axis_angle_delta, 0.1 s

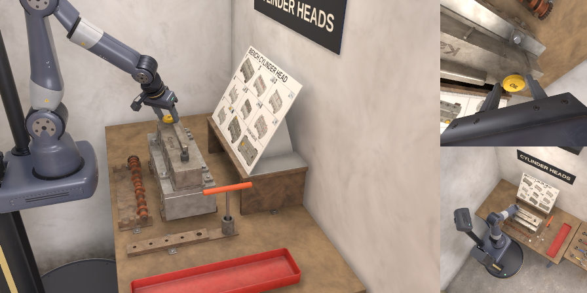R 439 43 188, 31 30 -90, -71 70 -1, 55. Base. Camera 261 -1239 793, 24 84 -49, 96 -28 -1

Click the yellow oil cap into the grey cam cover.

position: 0.0 0.0 0.4
